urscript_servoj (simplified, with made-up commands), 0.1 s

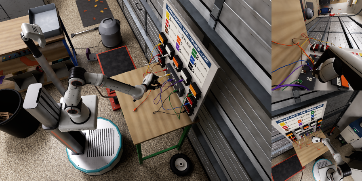R joints 0 15 113 -80 -52 11, 709 162 242, 79 13 -59, -16 99 0, 0, tips 22 54 176, 24 82 179, 9 64 88, -14 61 79, -31 59 72. Torso joints 578. Base. Camera 557 -707 1564, -2 53 -85, 100 -5 -5
servoj([0.0031, 0.2678, 1.9696, -1.3881, -0.9037, 0.1852])
rq_move(255)
set_thumb([0.022, 0.054, 0.176])
set_index([0.024, 0.082, 0.179])
set_middle([0.009, 0.064, 0.088])
set_ring([-0.014, 0.061, 0.079])
set_little([-0.031, 0.059, 0.072])
set_torso([0.578])
set_base([0.000, 0.000, 0.0000])

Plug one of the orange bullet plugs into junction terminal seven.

servoj([0.0392, 0.4241, 1.8275, -1.3651, -1.0536, 0.1273])
set_thumb([0.026, 0.075, 0.169])
set_index([0.027, 0.059, 0.171])
set_ring([-0.014, 0.061, 0.078])
